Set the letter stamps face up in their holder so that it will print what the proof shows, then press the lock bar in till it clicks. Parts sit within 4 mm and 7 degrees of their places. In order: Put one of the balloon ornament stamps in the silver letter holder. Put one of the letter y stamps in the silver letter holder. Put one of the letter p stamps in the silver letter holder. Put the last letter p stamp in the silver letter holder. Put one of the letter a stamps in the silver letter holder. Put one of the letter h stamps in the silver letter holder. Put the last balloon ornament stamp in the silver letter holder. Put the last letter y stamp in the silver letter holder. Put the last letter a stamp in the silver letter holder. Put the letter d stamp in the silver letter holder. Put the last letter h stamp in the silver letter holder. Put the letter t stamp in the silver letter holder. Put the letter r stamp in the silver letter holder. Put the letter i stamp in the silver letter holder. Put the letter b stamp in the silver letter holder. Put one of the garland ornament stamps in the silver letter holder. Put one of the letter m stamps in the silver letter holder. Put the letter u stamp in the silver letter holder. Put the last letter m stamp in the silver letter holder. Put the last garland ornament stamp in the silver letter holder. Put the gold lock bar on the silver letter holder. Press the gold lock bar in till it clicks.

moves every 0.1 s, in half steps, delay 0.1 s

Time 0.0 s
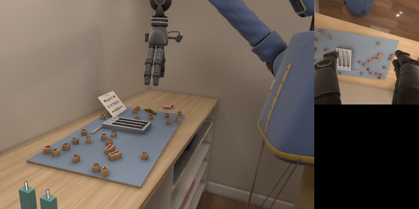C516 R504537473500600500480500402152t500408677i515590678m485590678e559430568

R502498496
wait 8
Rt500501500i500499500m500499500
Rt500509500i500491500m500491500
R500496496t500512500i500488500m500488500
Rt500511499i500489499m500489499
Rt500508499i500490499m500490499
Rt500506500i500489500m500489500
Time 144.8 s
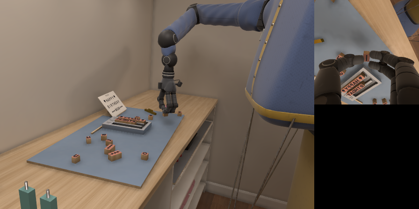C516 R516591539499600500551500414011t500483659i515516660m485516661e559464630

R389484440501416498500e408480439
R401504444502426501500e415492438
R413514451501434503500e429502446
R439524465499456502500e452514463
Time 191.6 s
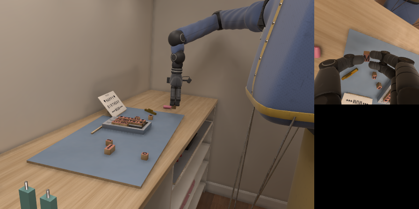C516 R529591568500600500506500400011t500483658i515516660m485516660e595469644

R412488407500432500500
R410488406500430500500
R409494403500430500500e372490438
R406498404499432502500e381492431
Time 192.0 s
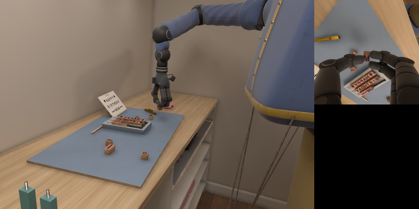C516 R508588548501600500555500417011t500483658i515516660m485516660e562465632

R406504404499432502500e386496425
R413508408499436502500e396498423
R422514417499448502500
R436518434499464502500
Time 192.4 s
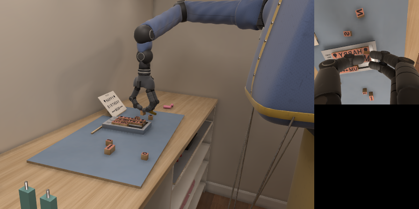C516 R488590528501600500589499455011t500483658i515516660m485516660e535462614

R456520451499482502500
R473518470498494504500
R490514485
R497508496
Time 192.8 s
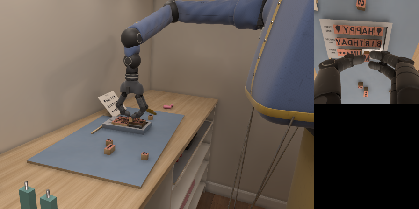C516 R477594517501600500596499471011t500483658i515516660m485516660e523465604

hold
hold
hold
hold
hold
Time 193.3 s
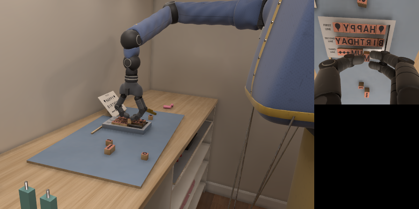C516 R476596516500600500596500471011t500483658i515516660m485516660e523466603

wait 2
R503500499502498501500
R503502499
R501506498
R500510500
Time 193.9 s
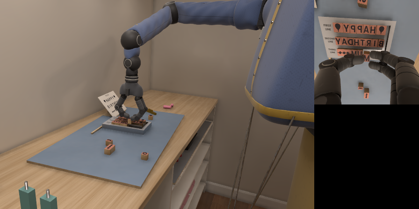C516 R476596517499600500596501472011t500483658i515516660m485516660e523467603

R503512499500498500500
R503514499
R501512498
R500510496
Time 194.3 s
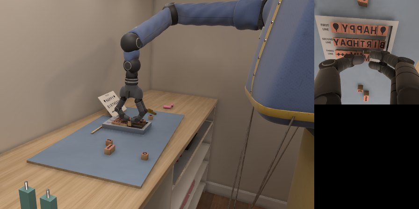C516 R476599517500600500596500473011t500483658i515516660m485516660e523469603

R499508497
R498506499e497502496
R497502501
R498498499
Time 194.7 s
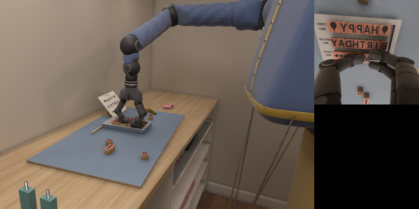C516 R476602517500600500596500473011t500483658i515516660m485516660e522470603

hold
hold
Rt500502499i500499499m500499499
Rt500501500i500499500m500499500
Rt500498500i500502500m500502500
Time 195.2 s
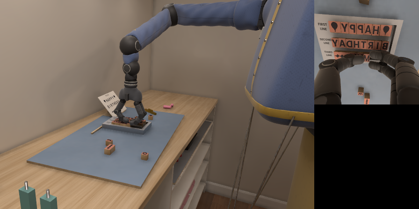C516 R475602517500600500596500473011t500483658i515516660m485516660e522469603

Rt500497500i500503500m500503500
Rt500494500i500505500m500505500
Rt500487500i500513500m500513500
Rt500486501i500514500m500514500
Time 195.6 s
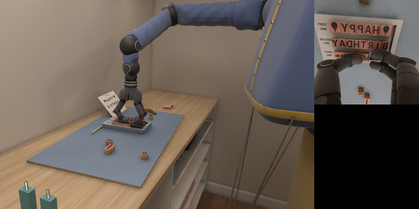C516 R475602517500600500596500473019t500478659i515520660m485520660e522469603

hold
Rt500495501
Rt500497501
R501492498
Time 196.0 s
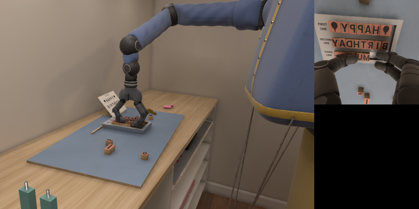C516 R475602517500600500596500473044t500466659i515532660m485532660e522469602

R501482498t500499500
R500468491500506500500t500500499
R497450476500514500500t500501499
R492446452501532498500
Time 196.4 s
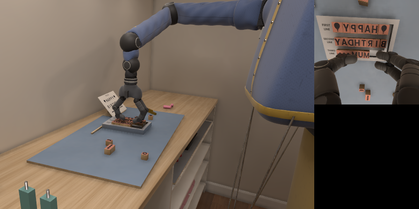C516 R475597516499600500595501469045t500465659i515533660m485533660e522468603

R485454426501558498500e460486456
R481466410500574500500
R481478408500578500500
R481486405500580500500
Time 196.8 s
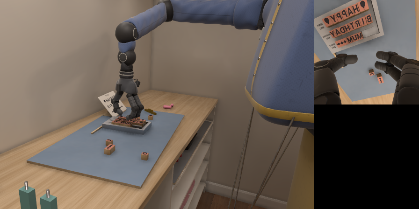C516 R471588500499600500572501431045t500465659i515533660m485533660e514465594

R480492403498582499500e450524428
R480498403498582499500e451524426
R481506405500580500500e452500417
R481512408500576500500e454478413
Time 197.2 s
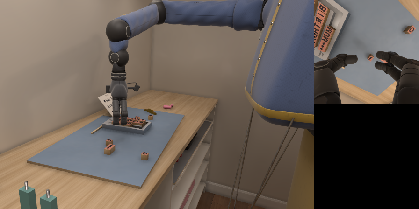C516 R467587480500600500518500402045t500465659i515533660m485533660e503469578

R483522414500568500500e459484412
R483524427499556502500e470504434
R491534450499532502500e481530456
R495526472499512502500
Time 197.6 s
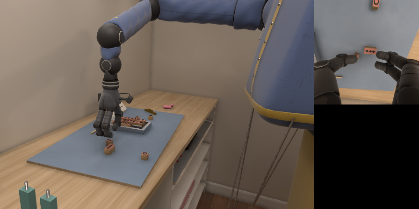C516 R463593463500600501472501404045t500465659i515533660m485533660e494467558

R500520487
R500508496
hold
R502500496500500500500
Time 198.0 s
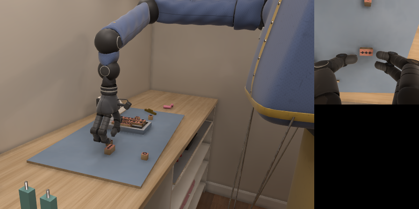C516 R462597460500600501469500405045t500465659i515533660m485533660e492470555

hold
R501498498
hold
hold
hold
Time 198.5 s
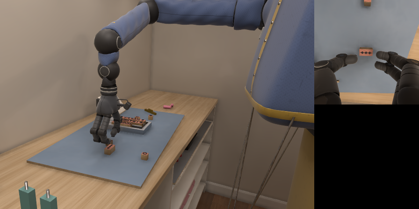C516 R462597460500600500469500405045t500465659i515533660m485533660e492471555

R504506497
R504514497
R503522499
R503526499
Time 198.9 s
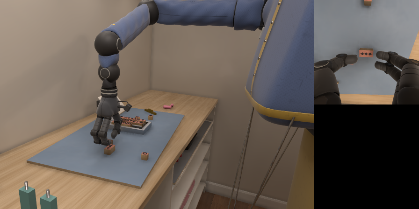C516 R462600460500600500469500405045t500465659i515533660m485533660e492472555

R503526499
R503520499
R504512497
R502506496
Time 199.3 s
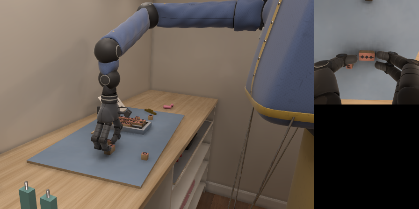C516 R462605461500600501469500405045t500465659i515533660m485533660e492476554

hold
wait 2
Rt500503500i500495500m500495500
hold
Rt500506500i500495500m500495500
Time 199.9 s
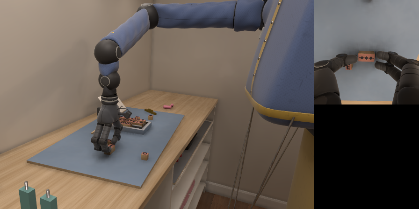C516 R462606460500600500469500405043t500466659i515532660m485532660e492477554

Rt500505500i500495500m500495500
Rt500500499i500499500m500499500
Rt500501498i500498499m500498499
Rt500503498i500497499m500497498
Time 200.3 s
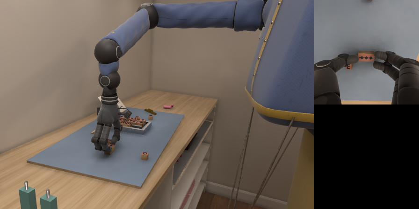C516 R462606460500600500469500405037t500469659i515528660m485528661e492477554

hold
R503492499t500505499i500497499m500496499
R503482499
R504466502500496500500
R507446508500492500500t500505498
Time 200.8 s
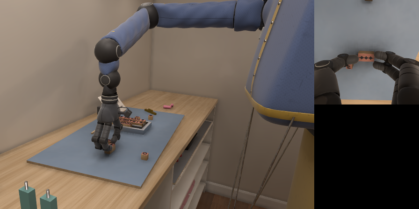C516 R462604461500600500469500405037t500469659i515527660m485528660e492476555

R514436528500474500500e514444533
R524442556500446500500e525436554
R532456579500426500500e536444572
R537470588500418500500e542456577
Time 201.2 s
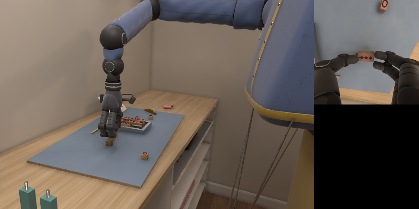C516 R465593468499600500491500400037t500469659i515527660m485528661e496465563

R539482592501416498500e545464577
R538488589501416498500e546468570
R538496589503416499500e550472572
R538502589502416501500e552482571
